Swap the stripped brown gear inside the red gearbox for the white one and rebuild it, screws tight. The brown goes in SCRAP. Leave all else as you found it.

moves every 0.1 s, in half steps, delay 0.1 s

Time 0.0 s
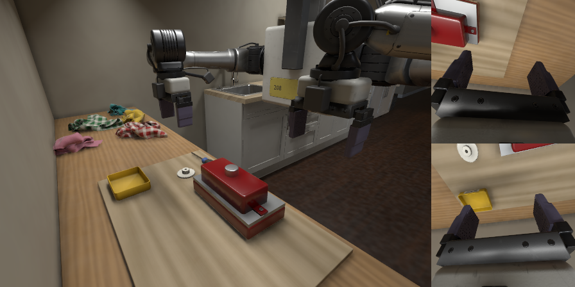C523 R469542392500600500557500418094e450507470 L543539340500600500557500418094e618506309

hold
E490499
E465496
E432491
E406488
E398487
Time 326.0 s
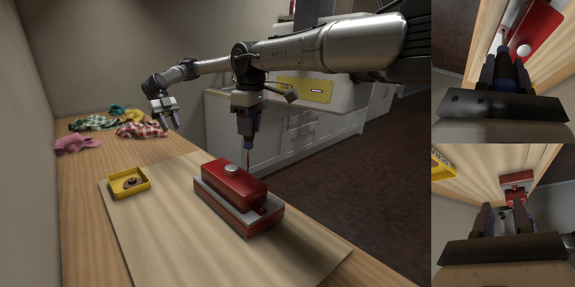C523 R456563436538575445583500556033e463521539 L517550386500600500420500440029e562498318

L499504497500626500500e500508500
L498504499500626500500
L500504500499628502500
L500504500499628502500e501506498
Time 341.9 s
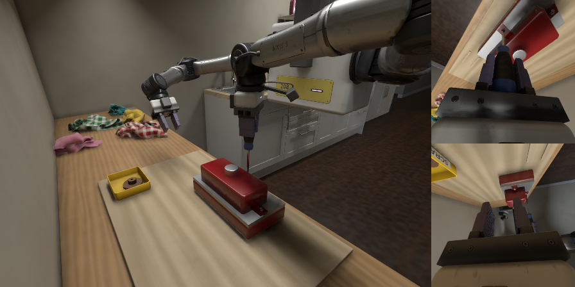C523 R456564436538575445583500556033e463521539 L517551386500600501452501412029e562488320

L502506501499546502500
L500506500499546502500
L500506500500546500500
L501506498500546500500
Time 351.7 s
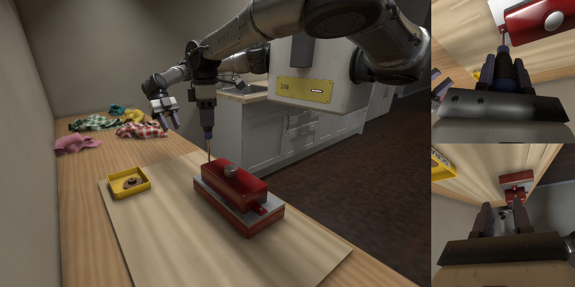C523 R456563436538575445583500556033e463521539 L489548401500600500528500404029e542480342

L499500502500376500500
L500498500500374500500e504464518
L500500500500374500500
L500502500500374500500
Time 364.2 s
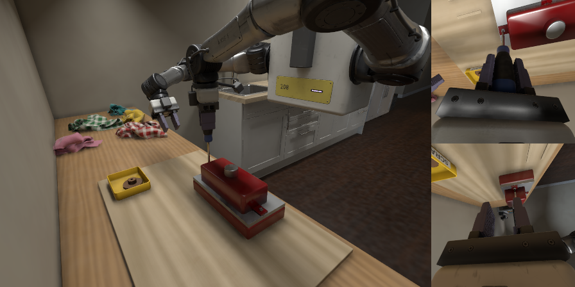C523 R456563436538575445583500556033e463521539 L489551401500600500498500400029e541480342

L500506500498626499500
L500506500498628499500
L501506498500628500500e499528490
L499506497500628500500
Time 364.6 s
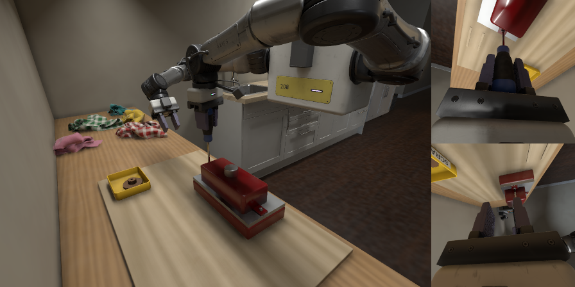C523 R456564436538575445583500556033e463522539 L489551401500600500422500438029e541485340

L501506498500626500500
L501506498500626500500e497526494
L501506498500628500500
L501506498500628500500e497518496
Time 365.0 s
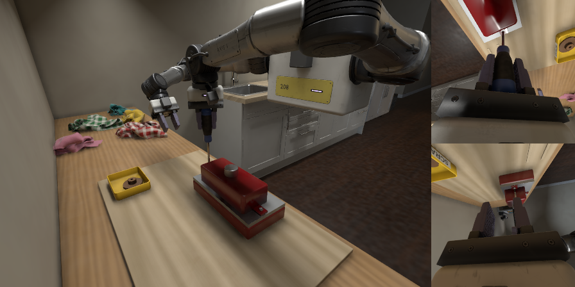C523 R456563436538575445583500556033e463521539 L489551401500600501402500521029e541490339

L500506500498628499500
L500506500500628500500
L500506500500628500500e500518496
L501504498500618500500
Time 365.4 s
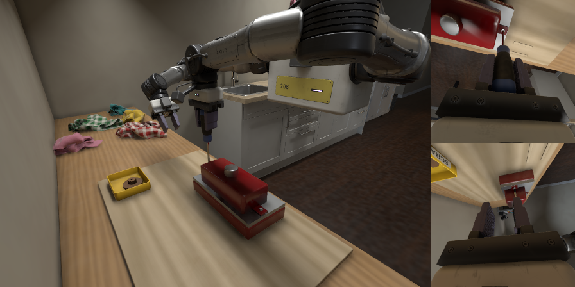C523 R456564436538575445583500556033e463521539 L489551401500600500454500589029e540493338

L500496500499578502500
L500488500499526502500
L499486497500460500500
L499492497500408500500e501484503
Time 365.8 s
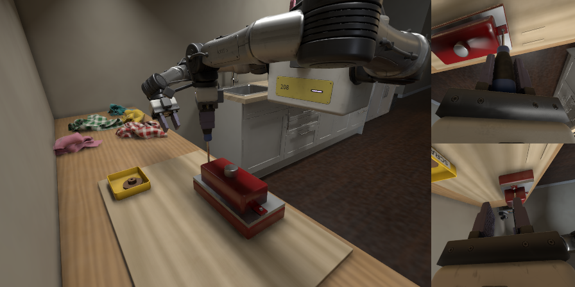C523 R456564436538575445583500556033e463522539 L489549401500600500475500597029e541493338

L500498500500380500500e503476504
L502500501500376500500
L500500500500376500500
L500498500500376500500e502480505
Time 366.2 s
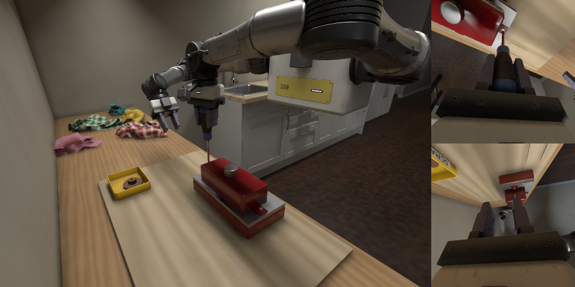C523 R456564436538575445583500556033e463522539 L489549401500600500410500544029e541490339

L500498500500374500500
L502500501500374500500e503472506
L502500501500374500500
L500498500500376500500
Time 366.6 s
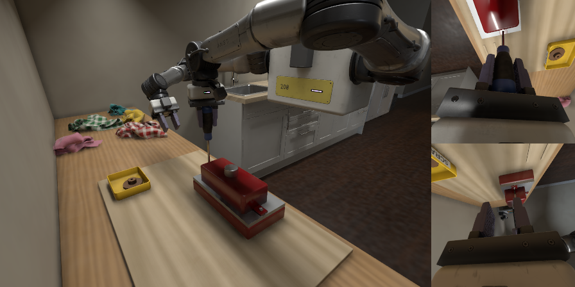C523 R456563436538575445583500556033e463521539 L489549401500600500409500459029e541485340

L500500500500376500500e502476508
L500500500502374501500
L500500500500374500500e501470514
L500500500500376500500
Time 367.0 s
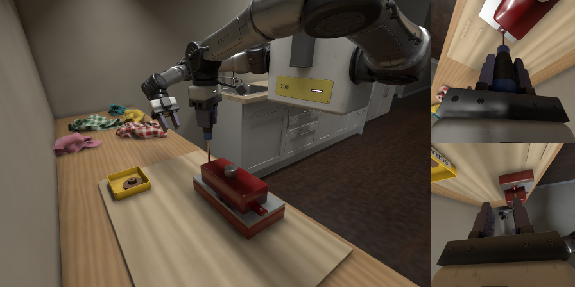C523 R456564436538575445583500556033e463521539 L489549401500600500474500403029e541480342

L499498502500376500500e502466517
L500498500500376500500
L500498500500376500500e503466520
L500500500502374501500
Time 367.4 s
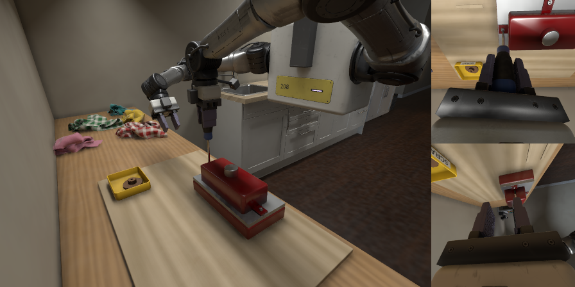C523 R456564436538575445583500556033e463521539 L489549401500600500558500418029e542473346

L500500500500374500500e503464524
L500500500500376500500
L499500502500376500500e502460533
L499504502500384500500
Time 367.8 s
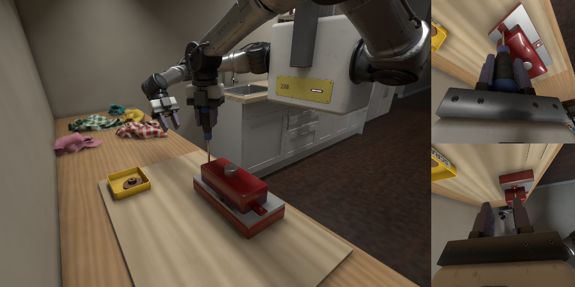C523 R456564436538575445583500556033e463521539 L489549401500600500600500493029e542466351

L500510500500424500500
L500514500500468500500
L500510500
L500504500
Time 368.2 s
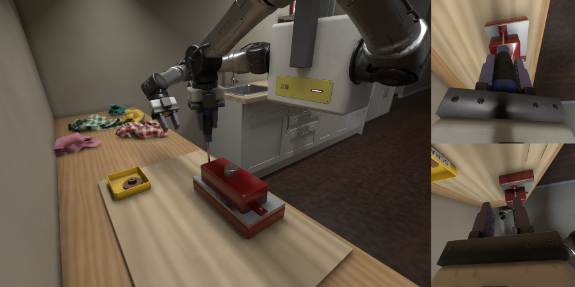C523 R456563436538575445583500556033e463521539 L489551401500600500596500527029e542464354

hold
hold
L500506500500550500500
L502506501500600500500e496532475
L502506501500626500500
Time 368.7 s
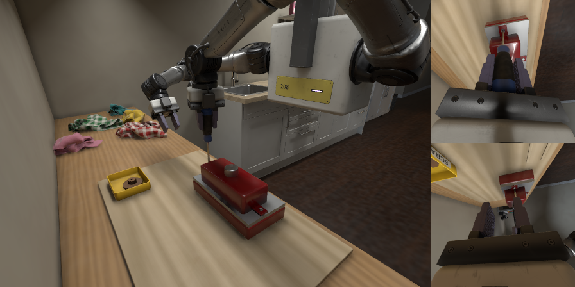C523 R456564436538575445583500556033e463521539 L489551401500600500600500506029e542467351

L501506498502626501500e498538471
L501506498503626499500
L501506498500628500500
L502506501500628500500e498536478
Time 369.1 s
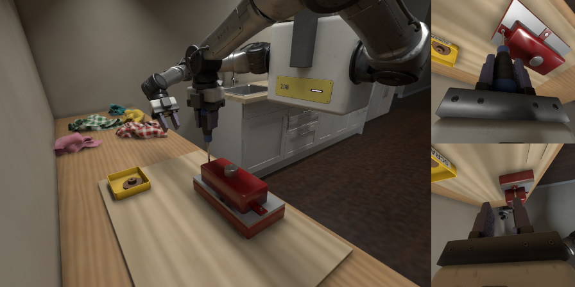C523 R456564436538575445583500556033e463522539 L489551401500600500569500428029e541474346

L501506498500628500500
L501506498500628500500e498532483
L501506498500628500500
L501506498500628500500e499528486
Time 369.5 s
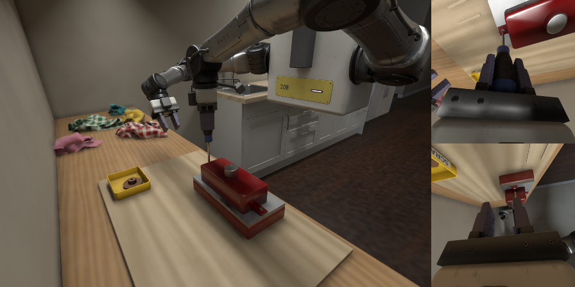C523 R456563436538575445583500556033e463521539 L489551401500600500487500401029e541480343

L501506498500626500500
L501506498500626500500
L500506500498628499500e499526490
L498506499498628499500
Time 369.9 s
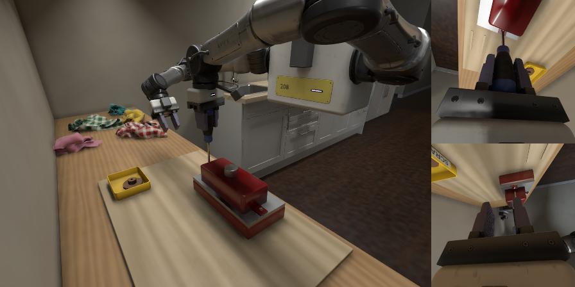C523 R456564436538575445583500556033e463521539 L489551401499600500416500446029e541485340

L499506497500628500500
L499506497500626500500e500522491
L501506498500628500500
L500506500500628500500
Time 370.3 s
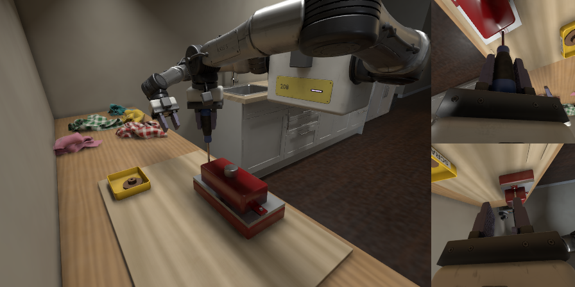C523 R456564436538575445583500556033e463521539 L489551401500600501405500531029e541490339

L500506500500628500500e497520496
L500506500500626500500
L500504500499618502500
L501496498499578502500
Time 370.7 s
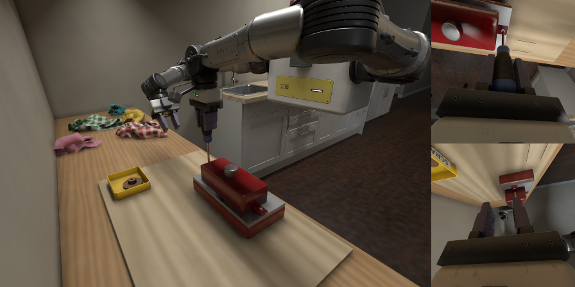C523 R456563436538575445583500556033e463521539 L489551401500600500463500593029e540493338

L501488498500526500500
L499486497500460500500e504480502
L498492499500408500500e502476505
L500498500500380500500e502478505
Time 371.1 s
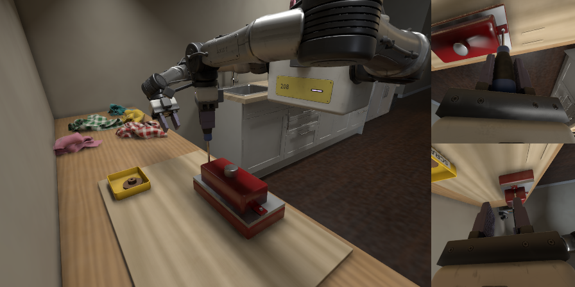C523 R456564436538575445583500556033e463522539 L489549401500600500466500594029e541491338

L502500501500376500500
L500498500500376500500
L500498500500376500500e502480505
L500500500500374500500
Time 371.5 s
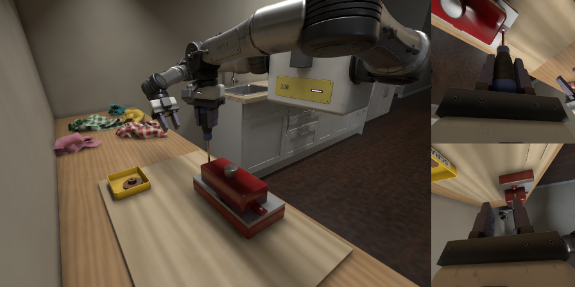C523 R456563436538575445583500556033e463522539 L489549401500600500406500534029e541488339

L500500500500376500500e502474508
L502500501500376500500
L501498498500374500500e501472510
L500500500500374500500
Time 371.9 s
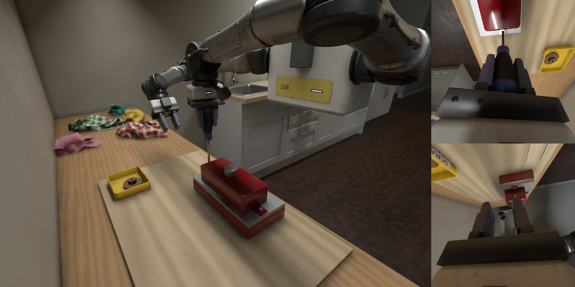C523 R456564436538575445583500556033e463521539 L489549401500600500414500449029e541483341

L500500500500376500500e502470513
L500500500500376500500
L500498500500376500500e503468515
L500500500500376500500
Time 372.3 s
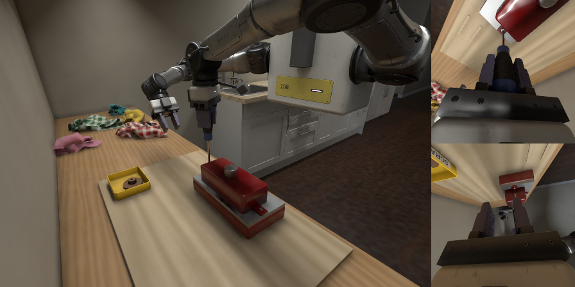C523 R456564436538575445583500556033e463521539 L489549401500600500485500401029e542477344

L499498502502376501500e503466520
L499498502502376501500
L500498500500374500500e503464524
L500500500500374500500
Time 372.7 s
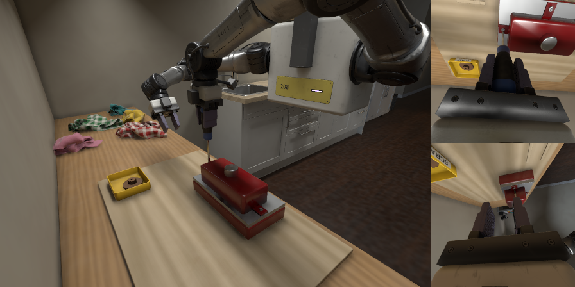C523 R456564436538575445583500556033e463522539 L489549401500600500566500425029e542470348

L500500500500376500500e501462530
L500502500500376500500
L500504500500384500500e501464535
L500510500500424500500
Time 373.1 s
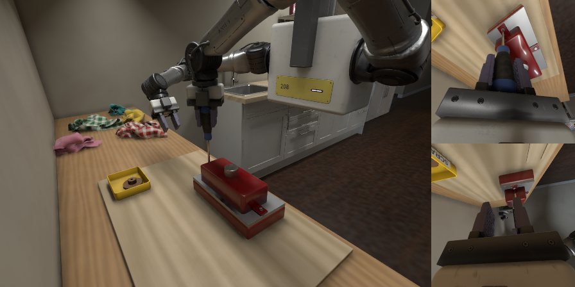C523 R456563436538575445583500556033e463521539 L489549401500600500600500504029e542463354

L500514500500468500500
hold
L500504500
hold
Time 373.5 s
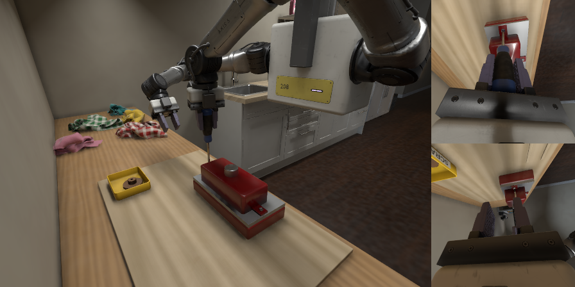C523 R456564436538575445583500556033e463521539 L489551401500600500596500527029e542462356

hold
L500506500500540500500
L500506500500580500500
L500506500500598500500e497532473
L502506501502600501500
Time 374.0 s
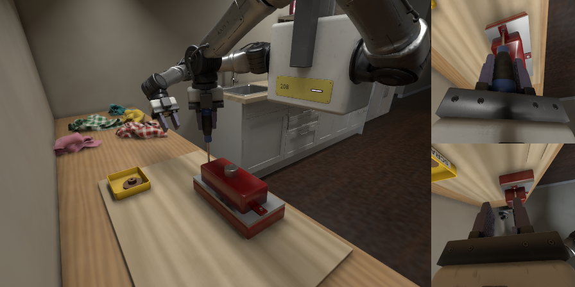C523 R456564436538575445583500556033e463521539 L489551401500600500600500493029e542466352

L503506499500602500500
L503506499500598500500e496534477
L501506498500580500500
L501506498500560500500
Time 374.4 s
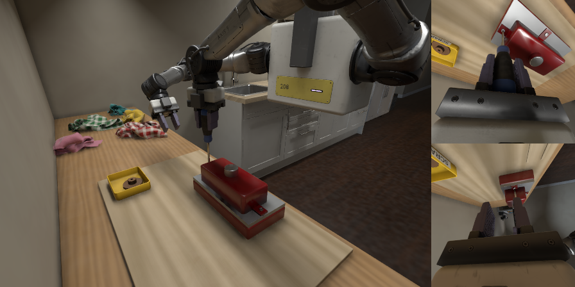C523 R456564436538575445583500556033e463522539 L489551401500600500574500433029e541472348

L501506498500550500500e498514492
L500506500500546500500
L500506500500546500500
L500506500500546500500
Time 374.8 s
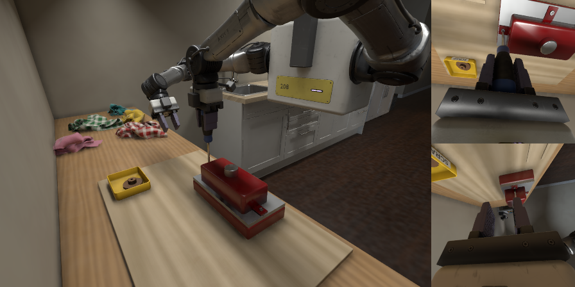C523 R456563436538575445583500556033e463521539 L489551401500600500547500412029e541474346

L501506498500546500500
L501506498500546500500
L501506498500548500500e496512498
L500506500500548500500
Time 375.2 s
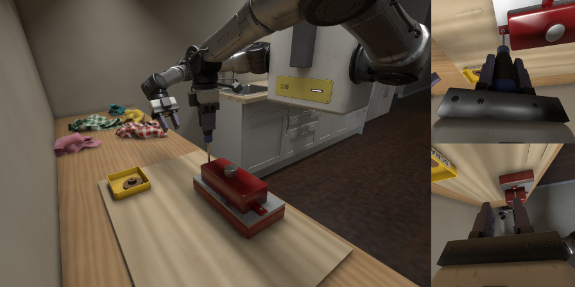C523 R456564436538575445583500556033e463521539 L489551401500600500517500401029e541477344

L502506501500546500500
L503506499500546500500
L501506498500546500500
L501506498500546500500
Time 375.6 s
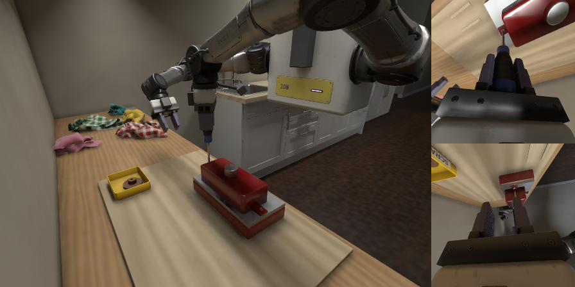C523 R456563436538575445583500556033e463521539 L489551401500600500485500401029e541479343

L500506500500546500500e496512498
L500506500498548499500
L500506500498548499500
L501506498500546500500
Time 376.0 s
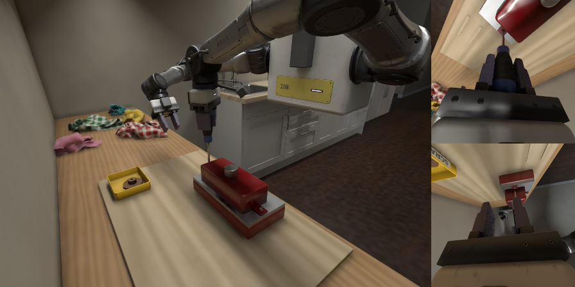C523 R456563436538575445583500556033e463521539 L489551401500600500455500411029e541481342

L501506498500546500500
L501506498500546500500e499508497
L501506498500546500500
L503506499500548500500
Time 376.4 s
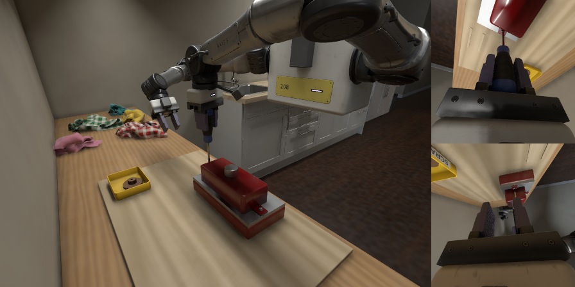C523 R456564436538575445583500556033e463521539 L489551401500600501430500429029e541483341

L503506499499548502500
L500506500498548499500
L500506500498548499500
L501506498500546500500e498508499
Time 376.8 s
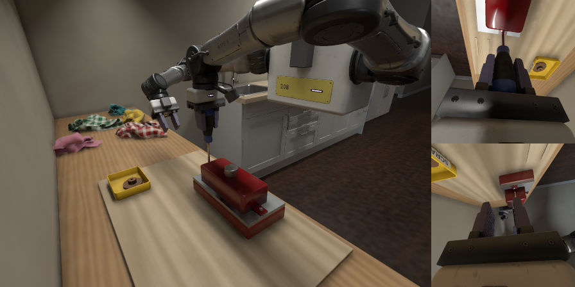C523 R456564436538575445583500556033e463521539 L489551401500600500411500454029e541485341

L501506498500536500500
L501506498500526500500
L501506498500522500500
L503506499499520502500
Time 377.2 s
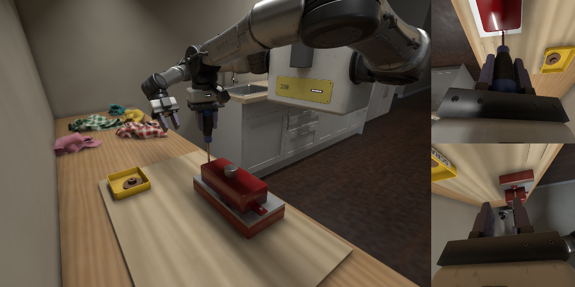C523 R456563436538575445583500556033e463522539 L489551401500600500404500473029e541485340

L503506499499520502500
L500506500498520499500
L500500500500498500500
hold
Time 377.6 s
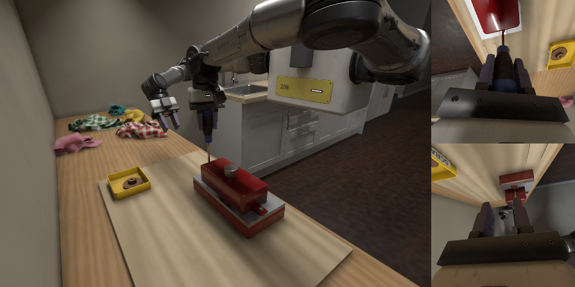C523 R456563436538575445583500556033e463522539 L489551401500600500401500483029e541486340

hold
hold
hold
L500490500
L500480500500498500500
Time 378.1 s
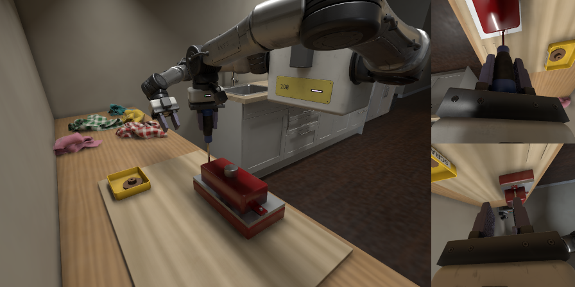C523 R456563436538575445583500556033e463522539 L489551401500600500402500479029e541486340

L499476502505486503500
L495480502511470506500
L488488505521446507500e518496480
L481494510530424507500
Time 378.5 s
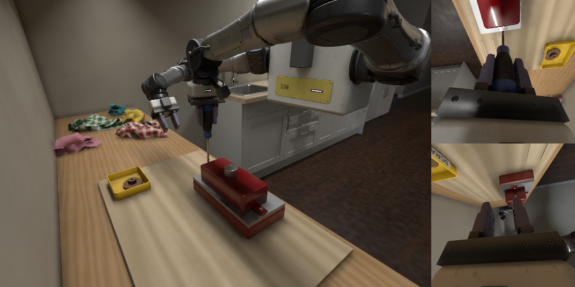C523 R456563436538575445583500556033e463522539 L489547401497600505406499465029e543484338

L473510515539408508500
L469524519544404504500
L468536521549404498500e507542479
L467540523553406491500e506544481
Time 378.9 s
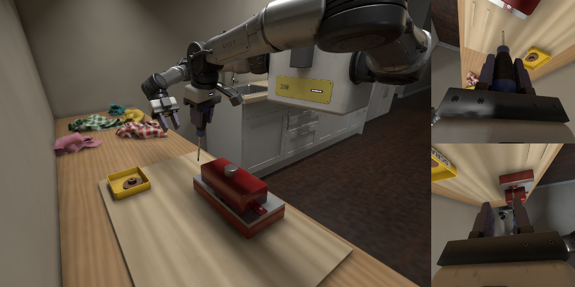C523 R456564436538575445583500556033e463522539 L483550405483595526446513417029e546490333

L466544525558408486500e502554485
L467548527561412481500e501562487
L467550527561420477500e497568494
L467548527559430476500e497566496
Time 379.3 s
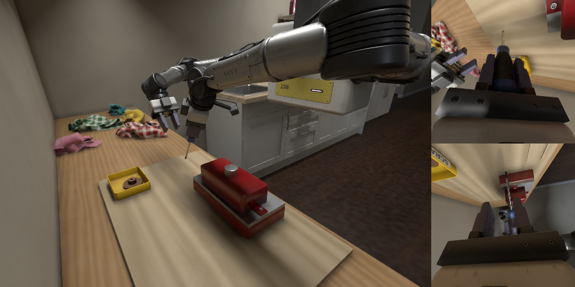C523 R456563436538575445583500556033e463521539 L476559410469582547506551414029e546502331

L474538522546446479500e496556498
L482526515531464485500e496536503
L492512507518482492500
hold
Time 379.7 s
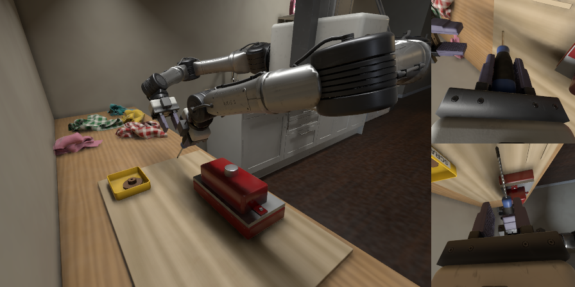C523 R456564436538575445583500556033e463522539 L471566414461571558540570441029e545511331

hold
hold
R503508495
R509518487
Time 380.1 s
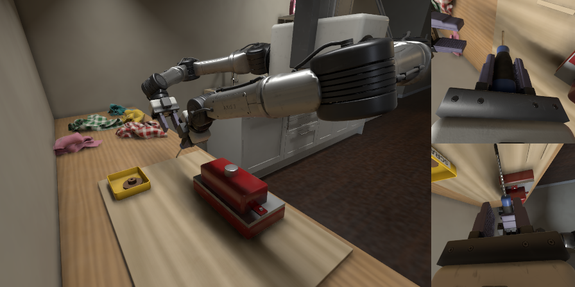C523 R456564436538575445583500556033e463522539 L471566414460571559541571442029e545511331

R518532476 L500500500
R523544467
R525550463
R525550463
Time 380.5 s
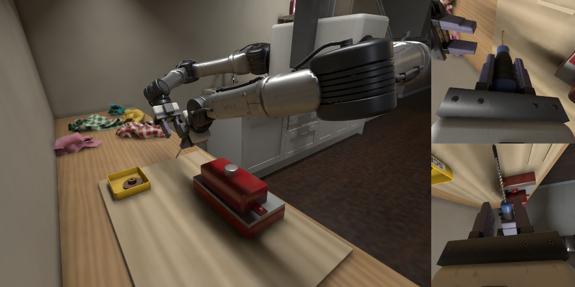C523 R460571431538575445583500556033e461526534 L471566414460571559540571442029e545511331

R522544469
R516534475
R510522482
R506514489
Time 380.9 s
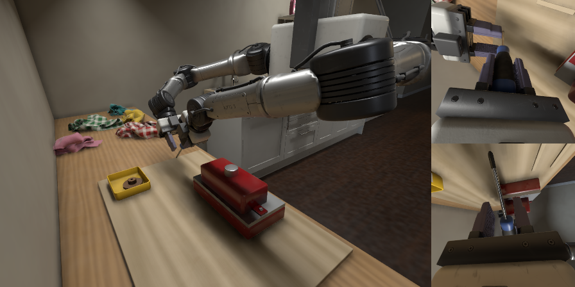C523 R464579425538575445583500556033e459531529 L471566414460571559540571442029e545511331

hold
R501502498
R500500500
R500500500500500500466e498492499
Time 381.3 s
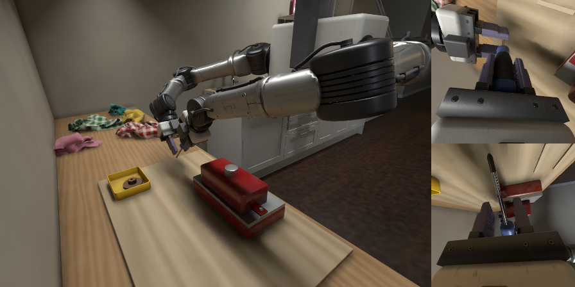C523 R464580424538575445583500556033e459531528 L471566414460571559540571442029e545511331

hold
hold
hold
hold
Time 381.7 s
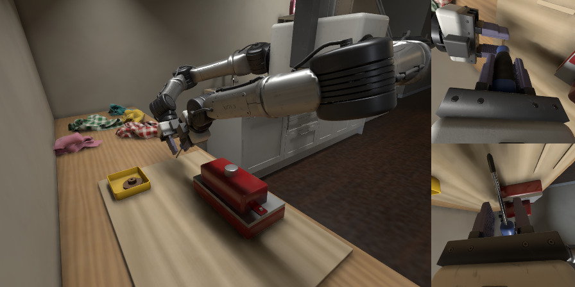C523 R464580424538575445583500556027e459530528 L471566414460571559540571442029e545511331

hold
hold
hold
hold
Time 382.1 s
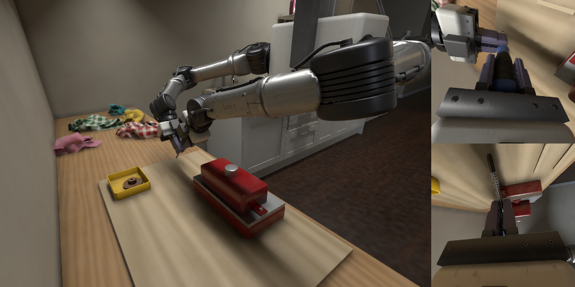C523 R465580424538575445582500557005e459530528 L471566414460571559540571442029e545511331

hold
hold
hold
L500500500500500500525
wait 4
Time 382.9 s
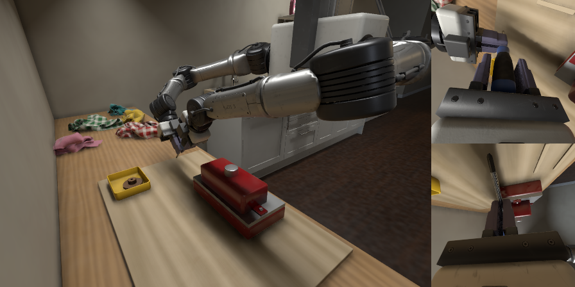C523 R464580424538575445583500556005e459530528 L471566414461571559540571442048e545511331

hold
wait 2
L503494495
L509486489
L516470475
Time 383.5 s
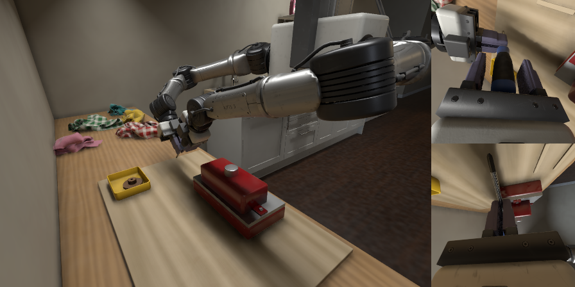C523 R464580424538575445583500556005e459530528 L472565413460571559540571442054e546510330

L524452461
L532440451
L535438449
R503502504502500501500 L530446455
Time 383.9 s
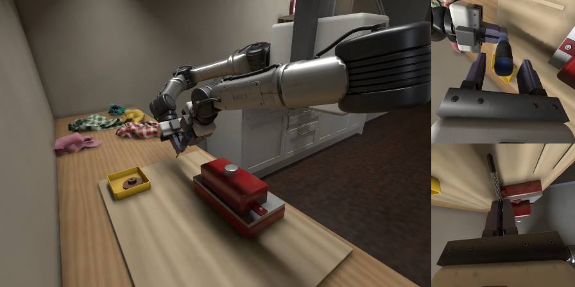C523 R464580424538575445583500556005e459530528 L477556405460571559540571442054e555505322

R506506510507500504500 L521462466e533478477
R510512519515500510500 L512478482
R518520530524500515500
R523526540528498520500
